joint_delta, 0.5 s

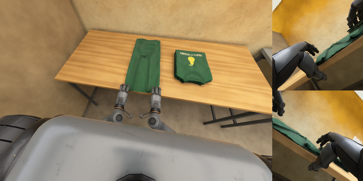R joints -11 30 -54 94 -97 -55 121, 431 -71 18, 77 0 -64, 64 0 77, 82, tips 17 -2 123, 28 96 125, 6 96 125, -17 96 121. L joints -23 32 -39 99 -110 -43 131, 419 130 19, 77 -1 -64, -64 1 -77, 82, tips 17 3 124, 28 -96 125, 6 -96 125, -17 -96 121. Torso joints 706. Base. Head 9 62. Camera 113 10 642, 46 7 -88, 16 -99 0

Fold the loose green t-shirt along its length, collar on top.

R520492487451459467556502t500500500i500501500m500500500r500501500 L532497487446466459552502t500500500i500499500m500499500r500499500
